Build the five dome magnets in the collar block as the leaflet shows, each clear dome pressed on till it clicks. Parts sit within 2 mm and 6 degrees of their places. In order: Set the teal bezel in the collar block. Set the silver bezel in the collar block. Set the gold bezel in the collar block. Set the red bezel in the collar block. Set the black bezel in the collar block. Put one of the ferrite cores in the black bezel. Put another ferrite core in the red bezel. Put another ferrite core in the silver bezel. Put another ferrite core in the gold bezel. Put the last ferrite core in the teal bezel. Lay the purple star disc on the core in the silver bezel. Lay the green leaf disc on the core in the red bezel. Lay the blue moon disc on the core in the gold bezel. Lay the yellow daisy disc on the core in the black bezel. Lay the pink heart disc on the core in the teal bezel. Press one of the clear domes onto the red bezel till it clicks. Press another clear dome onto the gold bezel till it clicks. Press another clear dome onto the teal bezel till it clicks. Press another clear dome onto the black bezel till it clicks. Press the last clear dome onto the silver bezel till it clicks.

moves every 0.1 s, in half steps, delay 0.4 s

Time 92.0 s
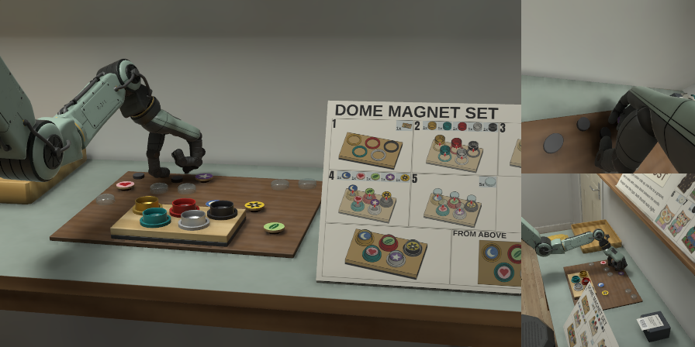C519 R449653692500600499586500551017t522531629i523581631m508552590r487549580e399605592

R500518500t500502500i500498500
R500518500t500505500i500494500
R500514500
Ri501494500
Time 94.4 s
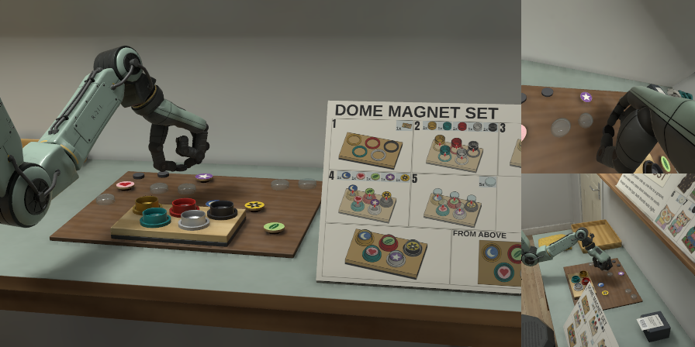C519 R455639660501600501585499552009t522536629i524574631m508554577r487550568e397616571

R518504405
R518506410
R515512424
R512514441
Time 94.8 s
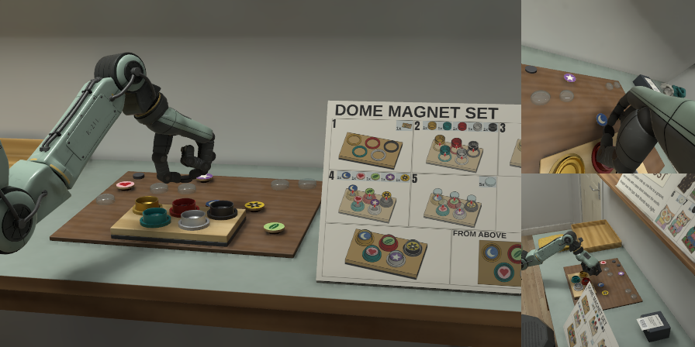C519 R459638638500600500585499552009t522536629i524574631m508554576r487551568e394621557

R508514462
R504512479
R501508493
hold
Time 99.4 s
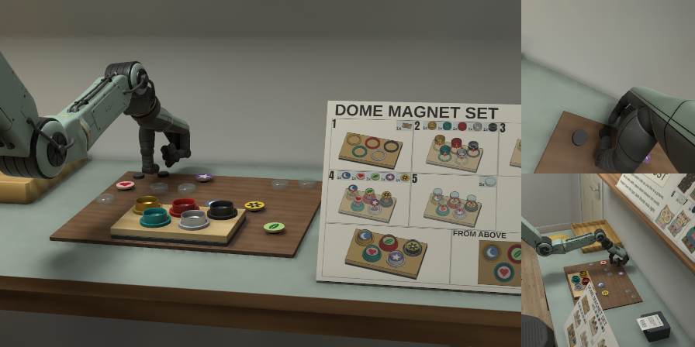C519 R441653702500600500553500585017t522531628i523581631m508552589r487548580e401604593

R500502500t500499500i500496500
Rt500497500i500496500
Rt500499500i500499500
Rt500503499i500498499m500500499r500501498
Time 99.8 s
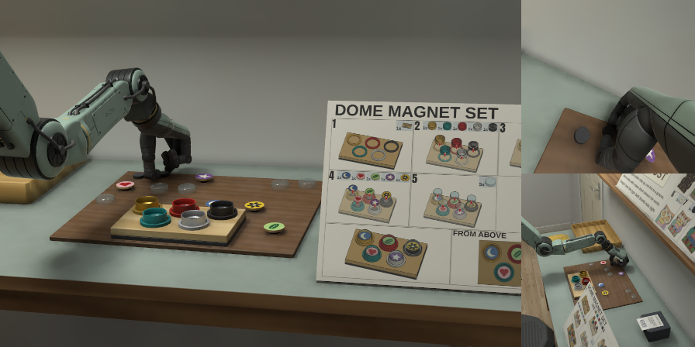C519 R441656702500600500553500585012t522534629i523578630m508552589r487548580e401605593

Rt501506498i501496498m500500496r500500496
R500500500t501506498i501495498
R500490500t501507498i501493498m500500496r500500496
R500474496m500500496r500500497
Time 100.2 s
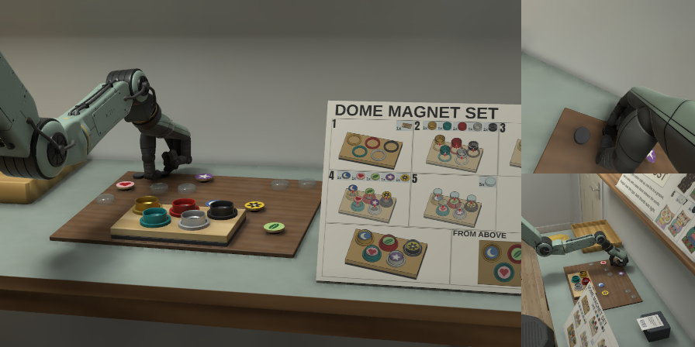C519 R441656702500600500553500585010t522533629i524574630m508552589r487548580e401605593

R500456478i501492497m500500496r500500497
R500444459t500507497m500500496r500500497
R500448435
R500458418m500500496r500501497
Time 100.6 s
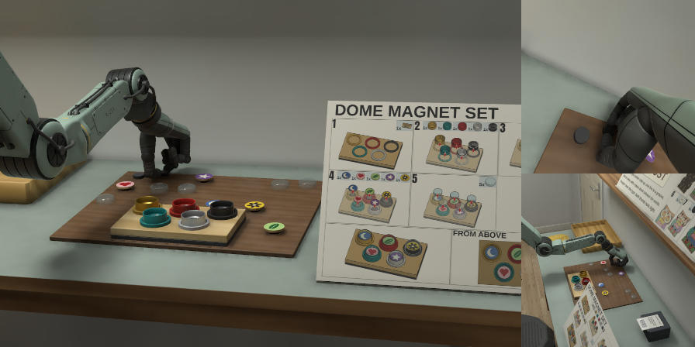C519 R441655702500600500553500585008t523536629i524574630m508552585r487548575e401605593

R498472409
R499480407m500501497r500501497
R500486404
R500490402
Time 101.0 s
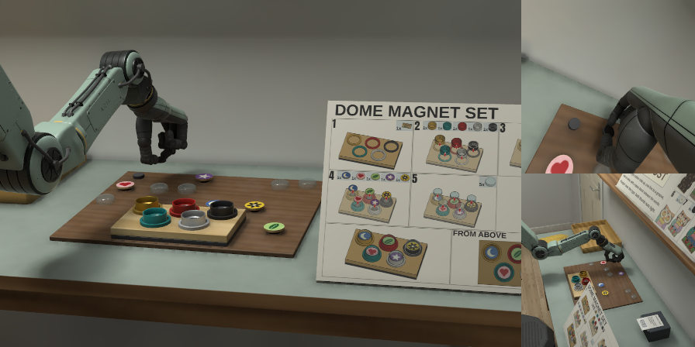C519 R441644690500600501553499585008t522536629i524573631m508552580r487548572e400609586

R500494402m500501499r500502499
R500498402
R499502405
R498506409
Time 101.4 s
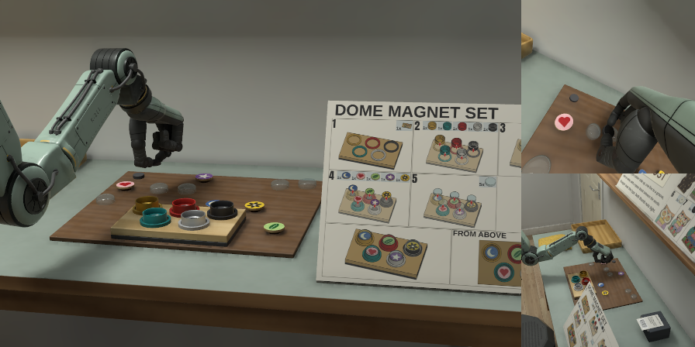C519 R441639670501600501553499585009t522536629i524573631m508553577r487550569e396616571

R500510424
R501514441
R501514462
R500514480
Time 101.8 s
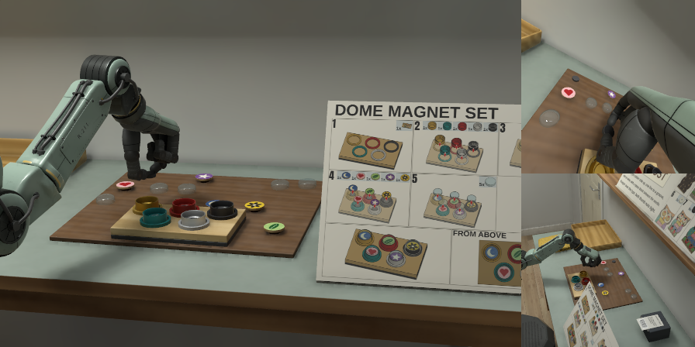C519 R441639648500600501553499585009t522536629i524573631m508554576r487551568e391621556

R499508492
hold
R500500500
hold
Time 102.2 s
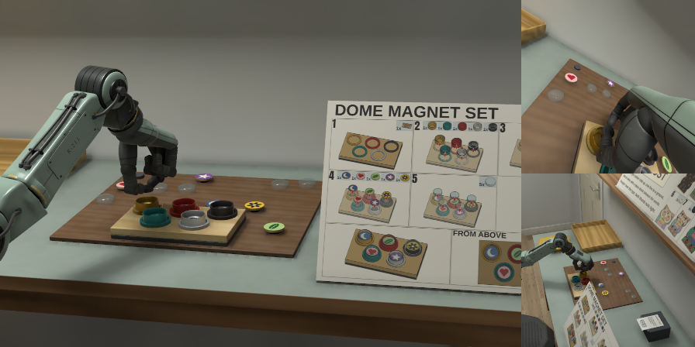C519 R441641637500600501553499585009t522536629i524573631m508554576r487552568e386623545

hold
R500506500
R500512500t500505498i501494497
R500512500t500502499i500498499
R500510500t500499500i500501500
hold
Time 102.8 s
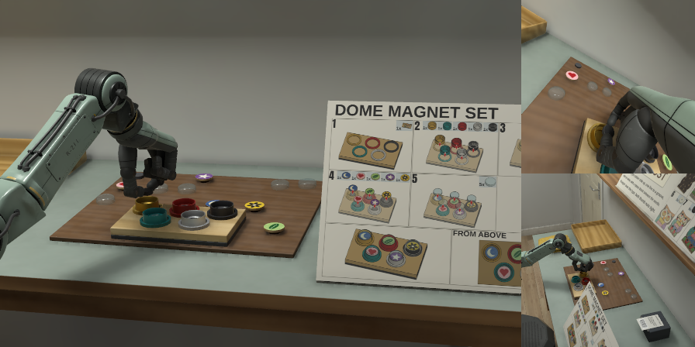C519 R441642636500600500553500585009t522536629i524573631m508554576r487552568e386623544

R500502500t500498500i500501500
Rt500496500i499506500m500499505r500498505
Rt500496500i499506500m500498509r500499506
Rt500498500m500498509r500499506
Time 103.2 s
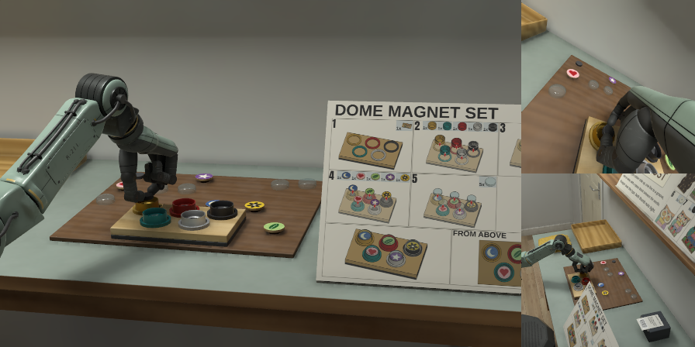C519 R441645636500600500553500585009t522536629i524574631m508554576r487552568e385623543

R500498500m500500507r500499506
R499490507i500502500m500500505r500499505
R497482519r500499505
R492480547m500500502
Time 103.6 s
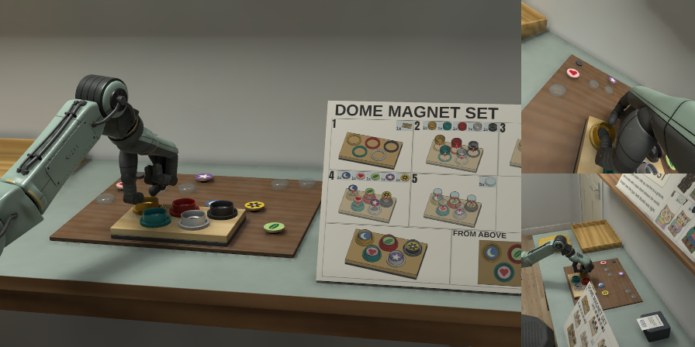C519 R441645636500600500553500585015t522532629i523579631m508553580r487550572e385623543

R485484576500502500500
R480490596500504500500
R479496603500504500500
R479500603500504500500
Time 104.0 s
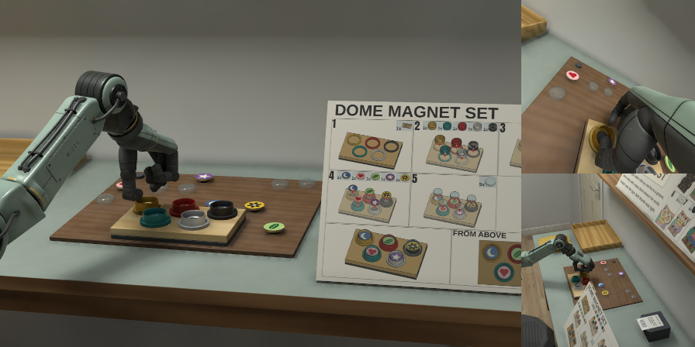C519 R440643638500600500553500585016t522532629i523581631m508552588r487549578e386623545

R479504603502506499500
R479508603
R479514603502504499500
R480520602502504499500
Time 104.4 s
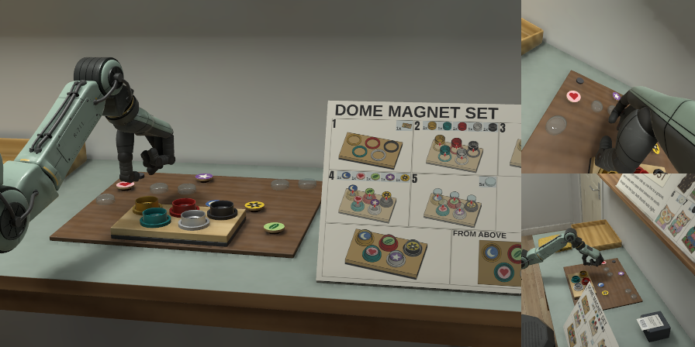C519 R436641658500600500555500584016t522532629i523582631m508552589r487549580e391620560

R482526595503504501500
R484530579503504501500
R488534559
R493532534
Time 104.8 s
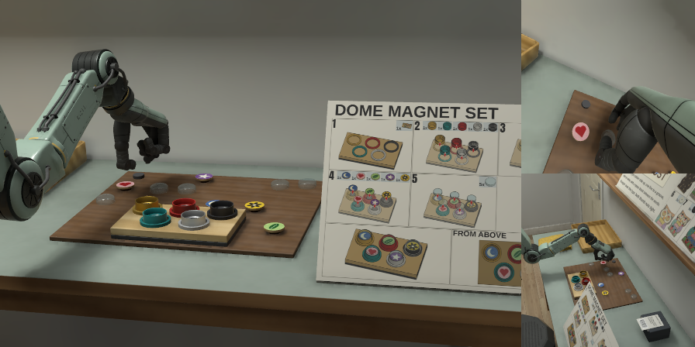C519 R432643681500600499558501582016t522532629i523582631m508552589r487549580e394614577

R499524513
R501514502
hold
hold
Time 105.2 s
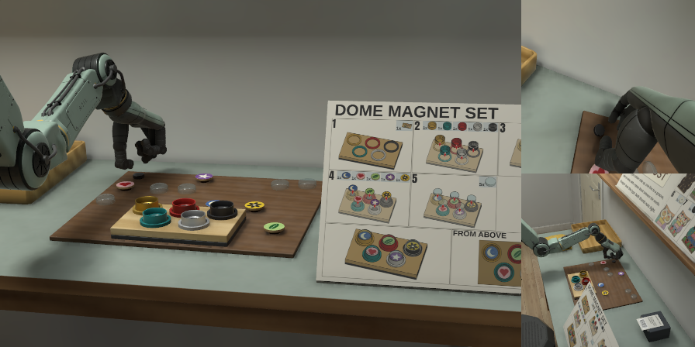C519 R428648697499600499560501580016t522532629i523582631m508552589r487549580e394607590

R500500500
R500502500
R500510500
R500518500t500502500i500498500
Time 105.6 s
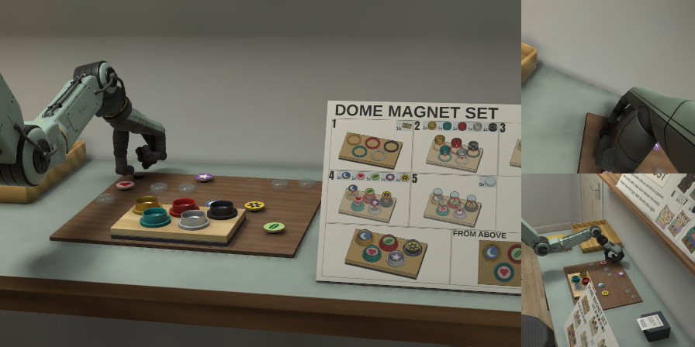C519 R428653701500600500560500580016t522532629i523582631m508552589r487549580e394607591

R500518500t500505500i501495500
R500512500i501495500
R500506500i501494500
R499504498500502500500i500495500
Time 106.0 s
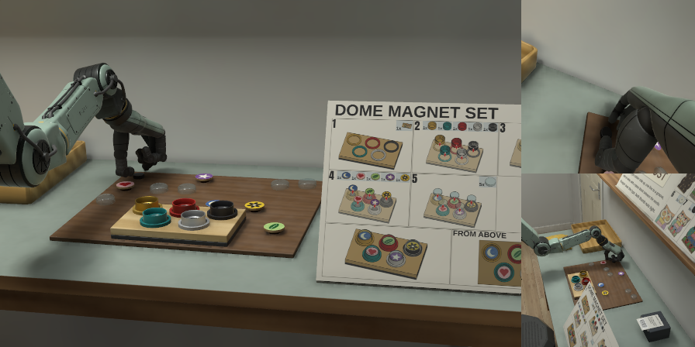C519 R428654701500600500560500580016t522532629i523582631m508552589r487549580e394607591

Rt500501500i500495500
Rt500498499i500499499
Rt500501498i500497498m500500499r500500498
Rt501504497i501495497m500500496r500500496
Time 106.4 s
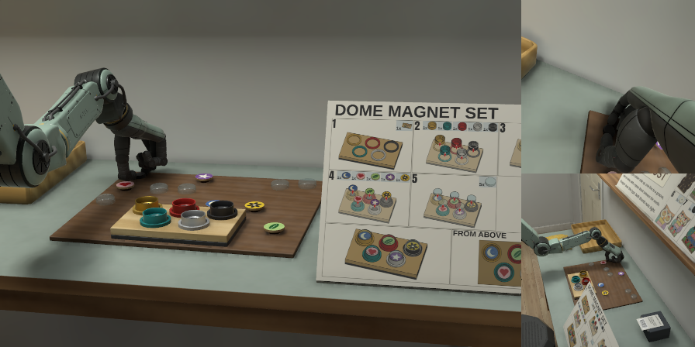C519 R428656701500600500560500580009t522536629i524576631m508552589r487549580e394607591

R499500498t501506498i501494498
R499488498i501493498m500500496r500500496
R502474495t500506498m500500496r500500497
R507454475t500507498i501492497m500500496r500500497
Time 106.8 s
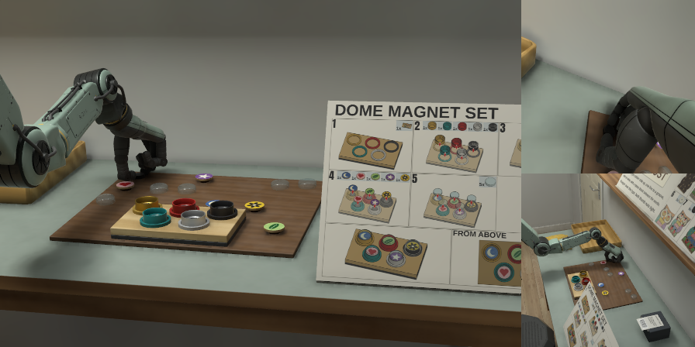C519 R428656701500600500560500580009t522536628i524575630m508552589r487549579e394607591

R511444450m500500496r500500497
R515448428
R521460413m500500496r500501497
R523472406
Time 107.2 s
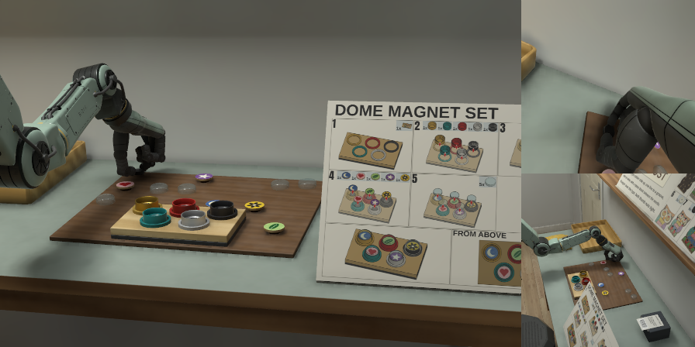C519 R428652699500600500560500580008t523536628i524574631m508553583r487549574e394608590

R524478403m500501497r500501497
R523484401
R523488401m500501498r500501498
R523492401
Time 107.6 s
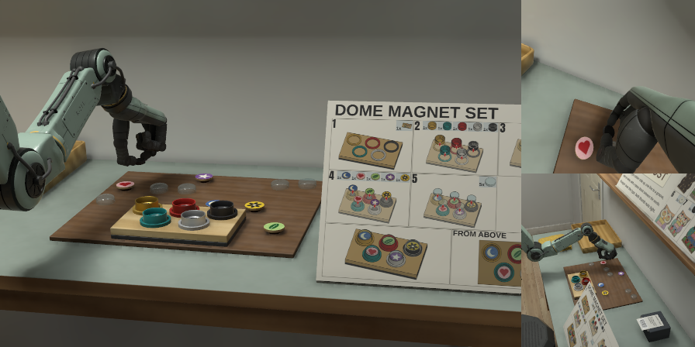C519 R432642683500600501560499580008t522536629i524574631m508553578r487549571e394613580

R522494399
R522498399
R524502398
R523504401
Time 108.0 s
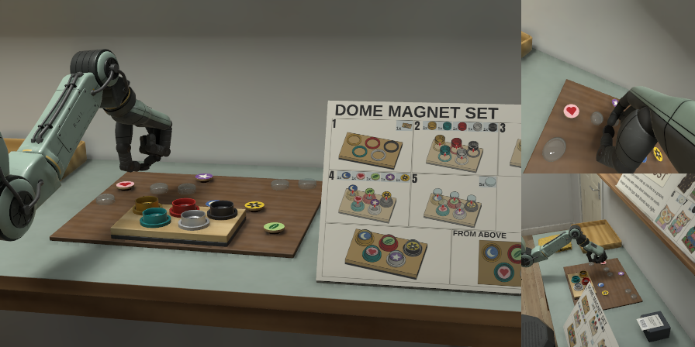C519 R436639661500600501560499580009t522536629i524574631m508554576r487550568e392619564

R523508406
R519512418
R514514435
R509514459
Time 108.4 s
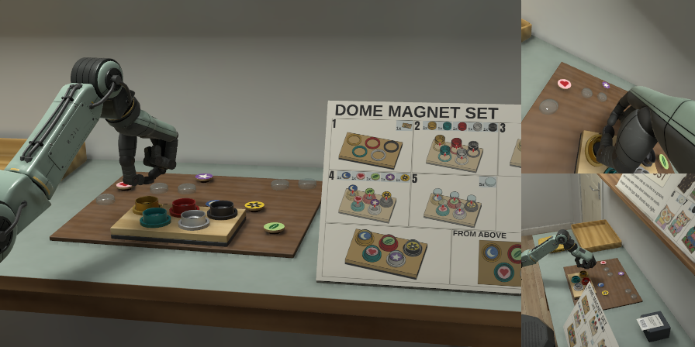C519 R441638641500600501560499580009t522536629i524574631m508554575r487551568e388622549

R507514480
R503510492
hold
R500500500
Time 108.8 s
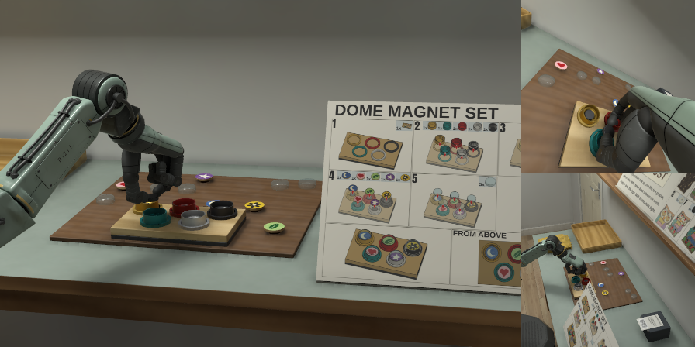C519 R445641622500600501560500580009t522536629i524574631m508554575r487551568e382623538

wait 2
R503504501
R504510500t500506498i501494498r500501500
R503512501t500502499i500498499r500501500
R500510500t500499500i500501500r500499500
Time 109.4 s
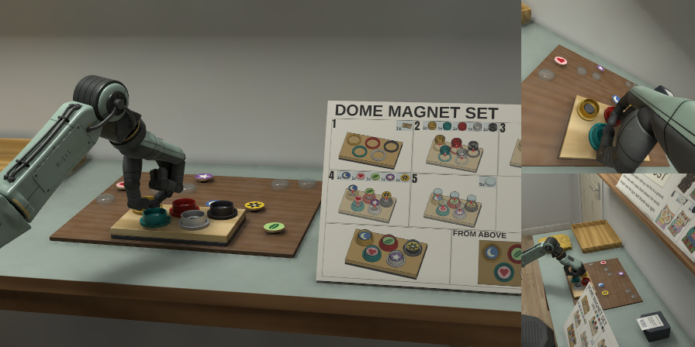C519 R445642620500600500560500580009t522536629i524574631m508554575r487551568e380623536

R500506500r500499500
Rt500498500i500501500
Rt500496500i499506500m500499506r500499505
Rm500499507r500499506
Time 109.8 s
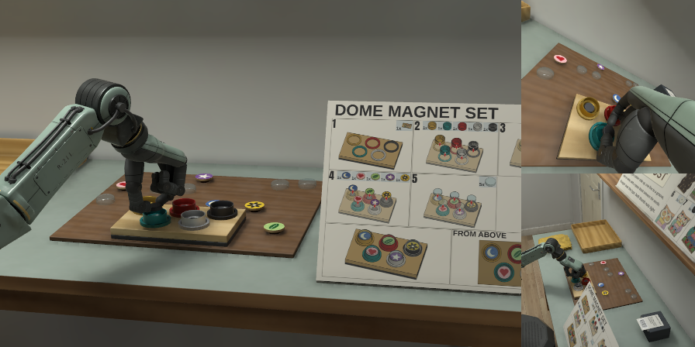C519 R446644620500600500560500580009t522536629i524574631m508554575r487551568e380623536

Rt500498500m500500507r500500508
R501498502m500500507r500499507
R501490506t500497500i500504500m500500507
R503482516t500493501i499507500r500499503
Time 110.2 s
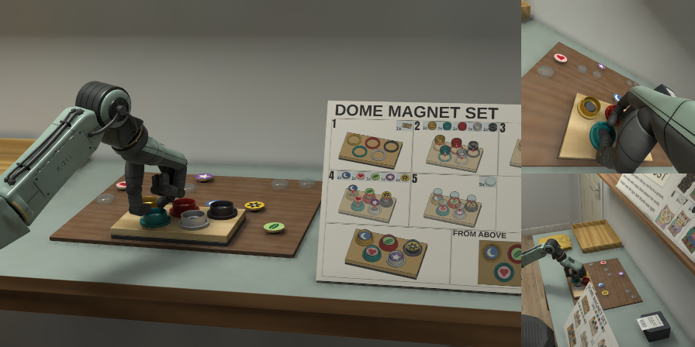C519 R446645620500600500560500580012t522534629i524576631m508553576r487550569e380623536

R511480541500502500500m500500503
R518484568500506500500t500496500r500500501
R522488588500508500500
R524492596500508500500
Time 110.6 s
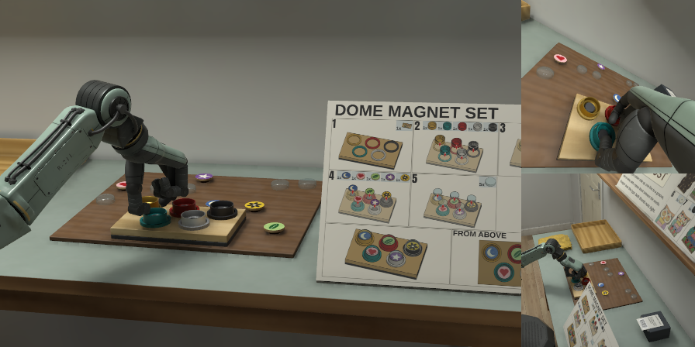C519 R446644621500600500560500580016t522531629i523581631m508553586r487549578e380623536

R525496598502508499500
R524500596501508497500
R525502598501506497500
R525506598502506499500
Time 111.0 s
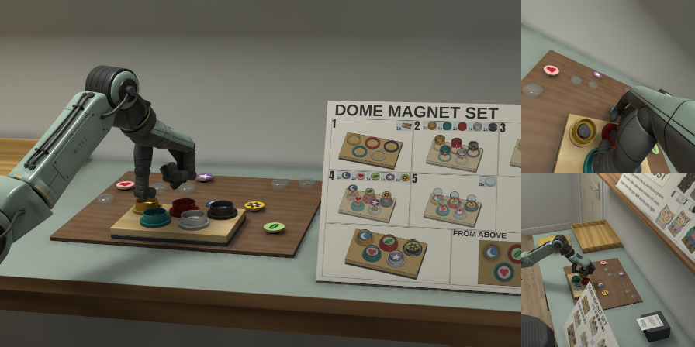C519 R450641635500600500563500577026t522525629i522587631m508553589r487549579e389623547

R526510597502508499500
R526514596502508499500
R525518594502508499500
R522524588502508499500
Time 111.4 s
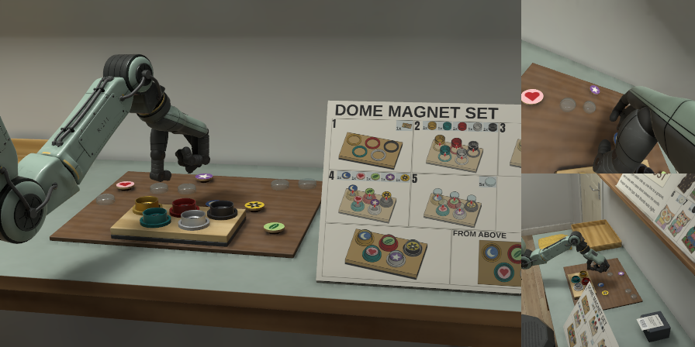C519 R455641657500600499568500574026t522525629i522587631m508553589r487549579e398618565

R518530573504506498500
R513534551
R508530529
R505522511502502499500
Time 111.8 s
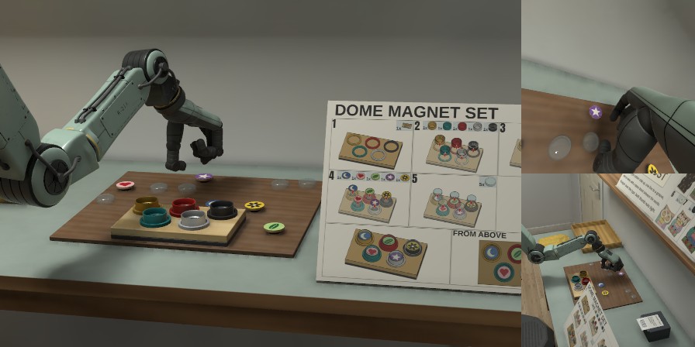C519 R461644678499600499572501569026t522525629i522587631m508553589r487549579e404610582

R501512502
hold
hold
hold
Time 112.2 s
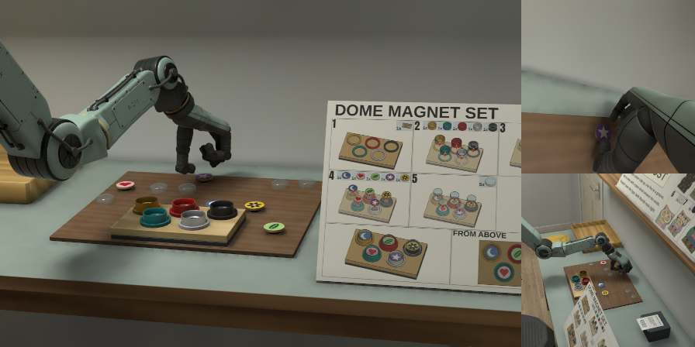C519 R464650691499600500574501568026t522525629i522587631m508553589r487549579e407604591

R502506499
R502512499t500502500i500498500
R502512499t500505500i501494500
R500510500
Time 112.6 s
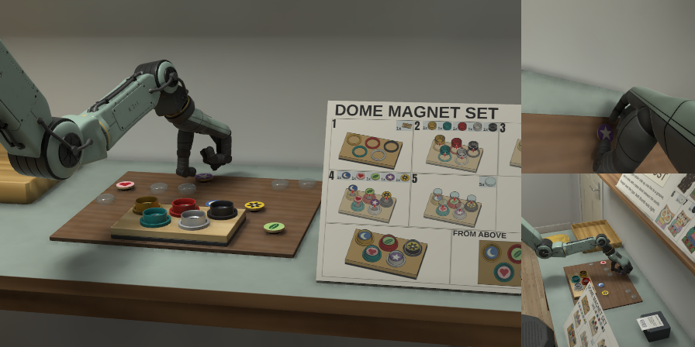C519 R464652691500600500574500567026t522525629i522587631m508553589r487549579e407604591

Rt500504500i501494500
Ri501495500
Rt500498499i500499499
Rt500500499i500498499m500500499r500500499
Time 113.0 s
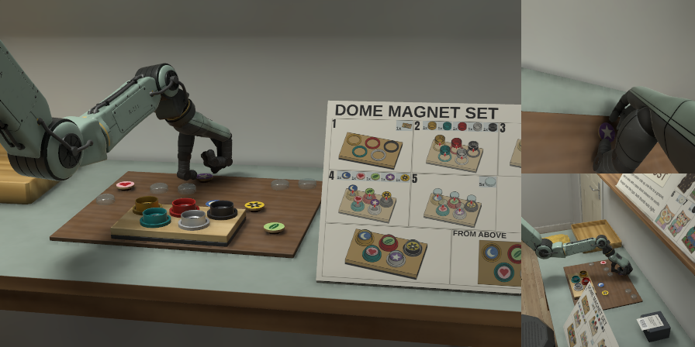C519 R464654691500600500574500567023t522527629i522585631m508553589r487549579e407604591

Rt500503498i500496498m500500496r500500496
Rt501506499i501494498
R499498498m500500496r500500496
R501486497i501493498m500500496r500500497
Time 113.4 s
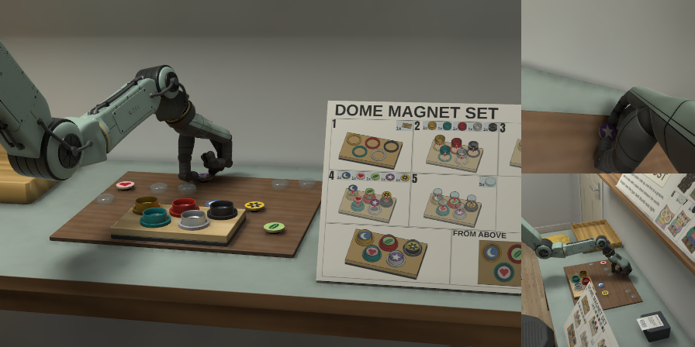C519 R464654691500600500574500567018t522529629i523580631m508553589r487549579e407604591

R501472491m500500496r500500497
R501458467t500505497m500500496r500500497
R500450439500498500500i501493497m500500496r500501497
R499456416500496500500
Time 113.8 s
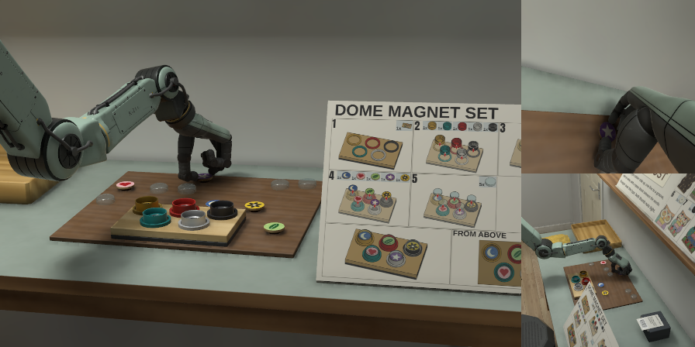C519 R464654691500600500574500567018t523529629i523580631m508553586r487549576e407604590

R500468402m500500497r500501497
R502478397498496501500
R500484398t499505498m500501498r500501498
R499490396498498501500
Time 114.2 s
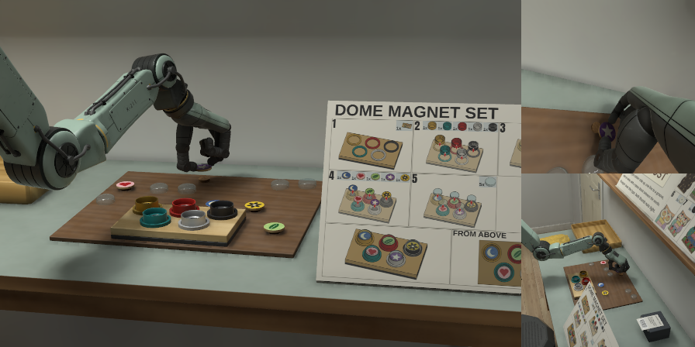C519 R464646684500600501574499567018t523530629i523580631m508553580r487549572e406608585

R500494393498496501500m500501499r499502499
R500498393
R500500393498498501500
R501504395498496501500
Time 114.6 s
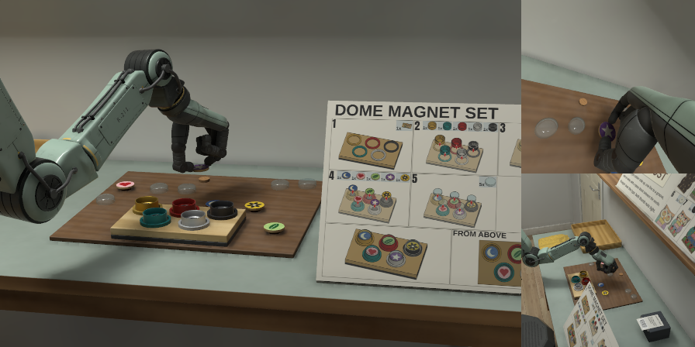C519 R464640662501600501572499569018t523530629i523580631m508553577r487550569e402616570

R500508398
R501512410496498502500
R501514430
R501516456498498501500
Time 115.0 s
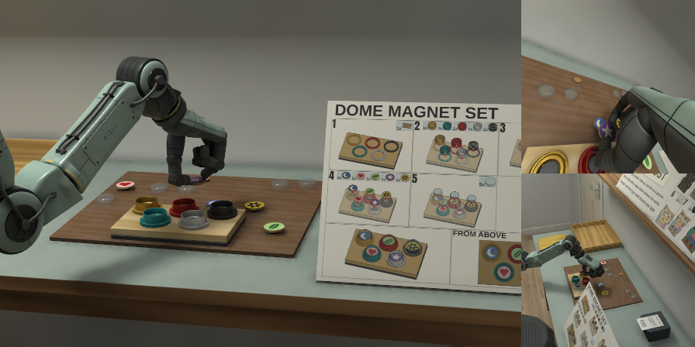C519 R464639638501600502571498571018t522530630i523580631m508554576r486552568e396621554

R501516476
hold
R499502498
hold
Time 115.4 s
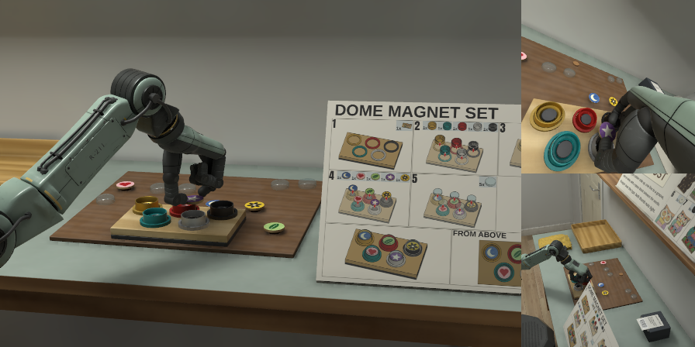C519 R464641619500600501569499572018t522530630i523580631m508554576r486552568e388623544

R500500500
hold
R500506500
R500510500t500504498i501494498
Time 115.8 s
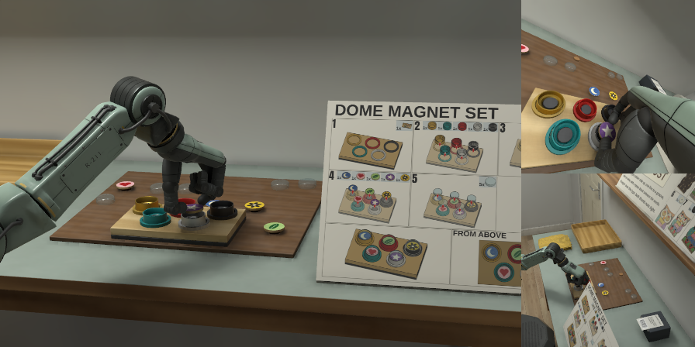C519 R464643616500600500569500573018t522530630i523580631m508554576r486552568e387623542

R500510500t500501499i500498499
R500508500t500499500i500501500
hold
Rt500498500i500501500
Rt500497500i499504500m500499504r500498503
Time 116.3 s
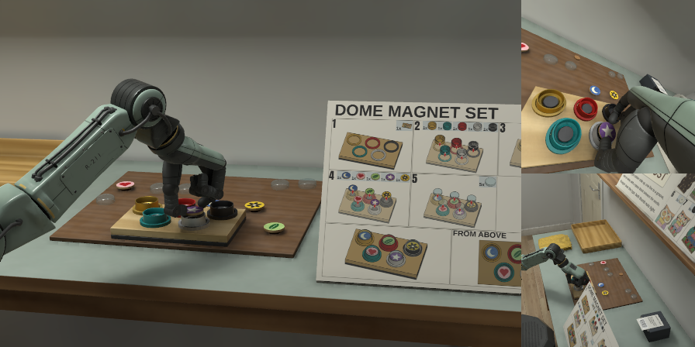C519 R464644616500600500569500573018t522530630i523580631m508554576r486552568e386623541

Rt500498500m500499508r501497507
R502500499t500501499i500502499m500498509r501497508
R506494499t500498499i500503499m500500507r501498507
R518486501i500503499m500500505r500500505
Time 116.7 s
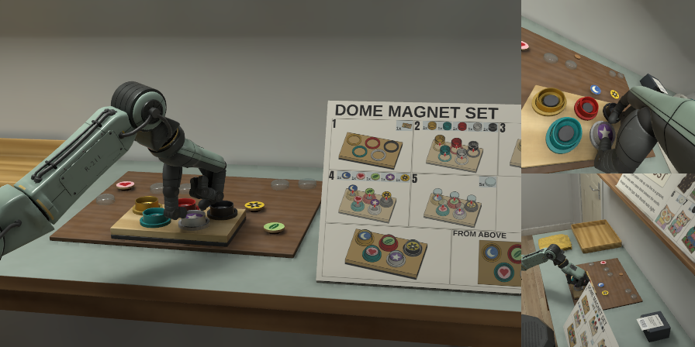C519 R464645616500600500569500573020t522529629i523581631m508554576r486552568e386623541

R545486503m500500504
R571492504r500500502
R587500504500498500500
R591506505
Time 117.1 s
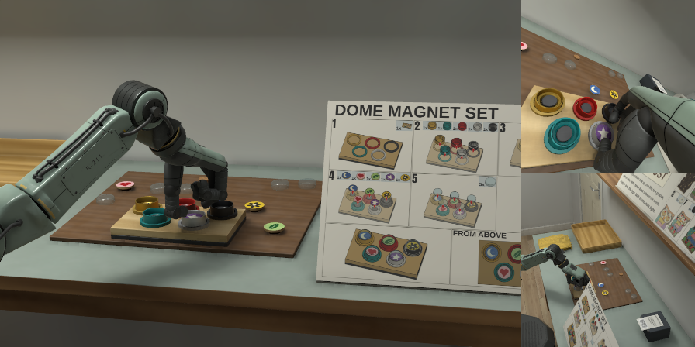C519 R465644615500600500569500573023t522527628i522585630m508552586r487548577e386623541

R590514503
R584522503
R566528502
R546530502501498497500
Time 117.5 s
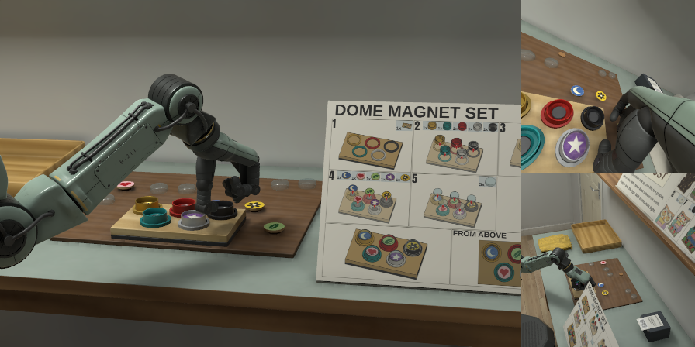C519 R481643616500600500568500573025t522525628i522587630m508552589r487548579e397622548

R525526502
R510520502
hold
hold
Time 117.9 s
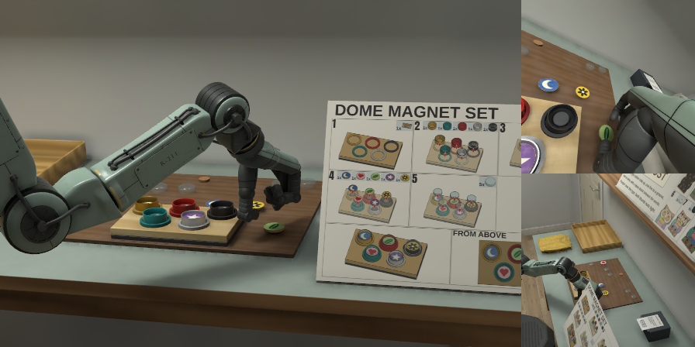C519 R498648617499600500568500574025t522525628i522587630m508552589r487548579e409618552

R500500500500500500500
hold
R500502500
R497506499
